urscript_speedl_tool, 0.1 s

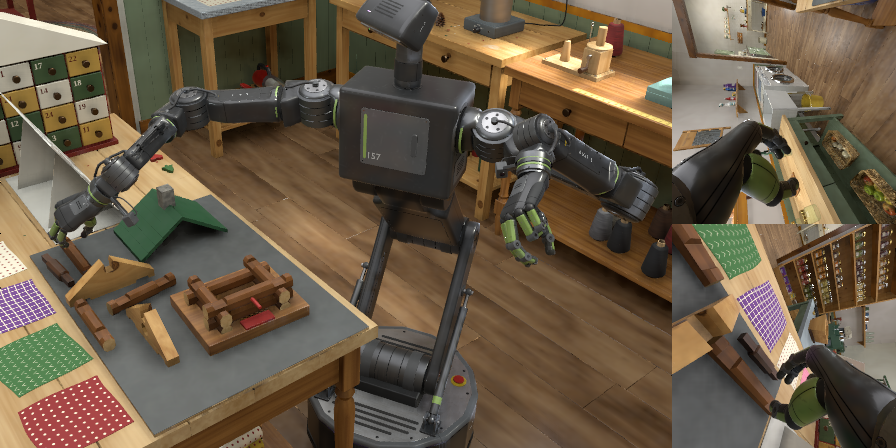R -608 960 1438, -31 85 43, -80 1 -60, 31, tips 15 24 124, 23 70 126, 6 70 125, -10 40 66, -22 39 59. L 359 738 1062, 42 71 -57, 81 0 59, 35, tips 15 -22 124, 24 -72 126, 6 -72 125, -10 -40 66, -21 -39 59. Base. Camera 1049, 0 54 84, 100 0 0

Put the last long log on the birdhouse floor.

speedl(in_tool([0.020, 0.003, 0.057, 0.01, -0.02, 0.09]), a=5) # right
rq_move(172) # right
set_thumb([0.000, 0.000, 0.000]) # right
set_index([0.000, 0.000, 0.000]) # right
set_middle([0.000, 0.000, 0.000]) # right
set_ring([0.000, 0.000, 0.000]) # right
set_little([0.000, 0.000, 0.000]) # right
speedl(in_tool([0.001, -0.003, -0.002, 0.00, 0.00, 0.00]), a=5) # left
rq_move(162) # left
set_thumb([0.000, 0.000, 0.000]) # left
set_index([0.000, 0.000, 0.000]) # left
set_middle([0.000, 0.000, 0.000]) # left
set_ring([0.000, 0.000, 0.000]) # left
set_little([0.000, 0.000, 0.000]) # left
set_base([0.000, 0.000, 0.00])
